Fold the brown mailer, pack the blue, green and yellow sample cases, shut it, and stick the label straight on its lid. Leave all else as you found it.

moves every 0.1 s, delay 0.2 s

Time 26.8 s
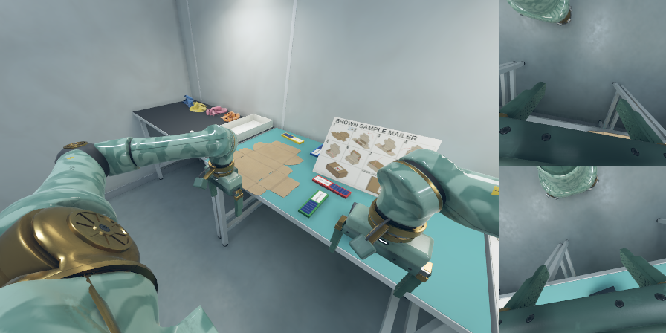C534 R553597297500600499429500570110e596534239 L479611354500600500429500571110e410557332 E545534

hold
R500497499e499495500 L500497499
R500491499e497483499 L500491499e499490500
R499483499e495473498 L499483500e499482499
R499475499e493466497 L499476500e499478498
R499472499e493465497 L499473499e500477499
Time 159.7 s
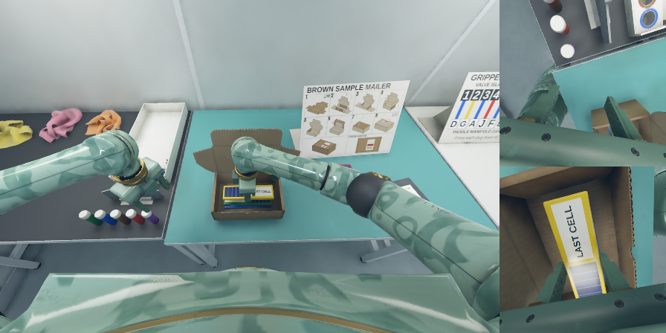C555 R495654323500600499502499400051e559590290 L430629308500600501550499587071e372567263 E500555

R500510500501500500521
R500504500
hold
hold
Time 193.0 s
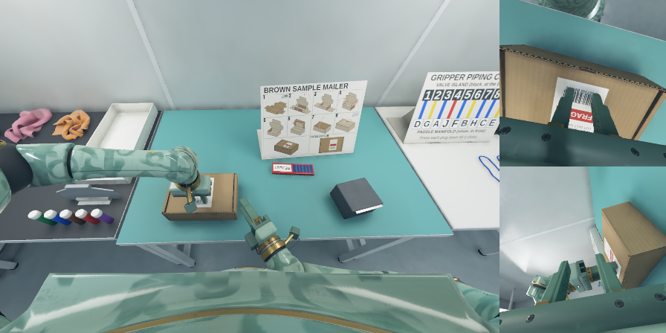C555 R492629304448509585500599490040e590608246 L456650316500600501400500498028e393564291 E500555

hold
hold
hold
R501500502
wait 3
L495486498
L488469496499500500512
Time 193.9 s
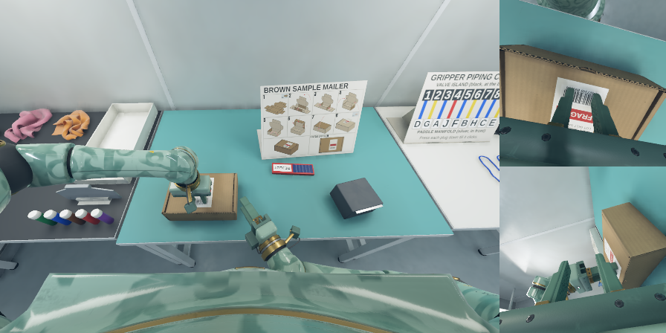C555 R492629305448509585500599490040e590608246 L456650315500600501400500498028e393564291 E500555

L476462493
L464468489500500500517
L456473487
R500500500 L453476487500500500510
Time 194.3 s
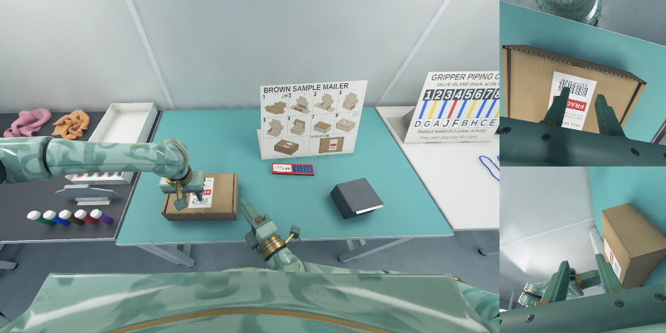C555 R492629305448509585500599490040e590607246 L446637312500600501400500498050e383555285 E500555

L452477487
L452477487499500500510
L452476486
L455478487500500500500
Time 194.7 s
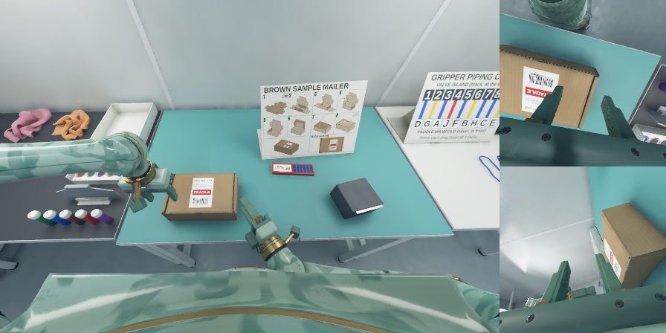C555 R492629305448509585501599490040e590607246 L429628308500600501400500498070e369548268 E500555

L471487492
L489495497
hold
hold
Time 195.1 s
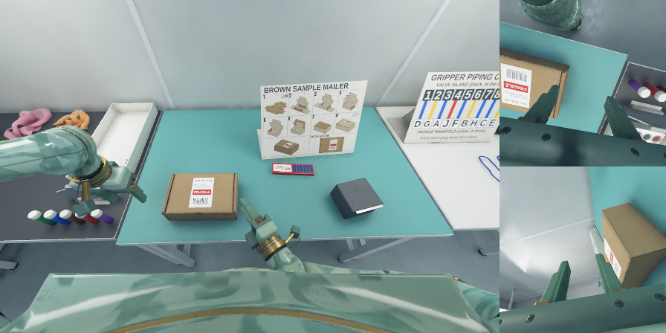C555 R492629305448509585501599490040e591607246 L414621304501600501400501498070e363544256 E500555

hold
hold
hold
hold
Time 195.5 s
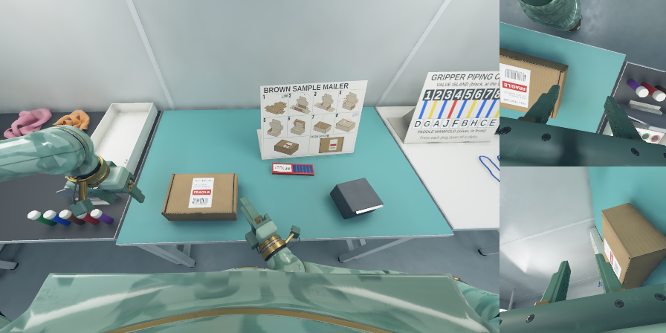C555 R492629305448509585501599490040e590607246 L413621304500600500400500498070e363544256 E500555

hold
hold
hold
hold
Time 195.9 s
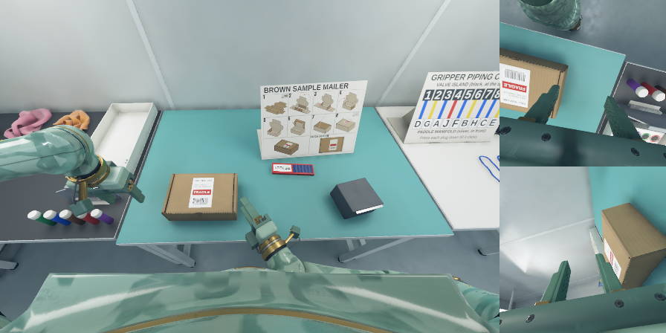C555 R492629305448509585500599490040e590607246 L413621304500600500400500498070e363544255 E500555

hold
hold
hold
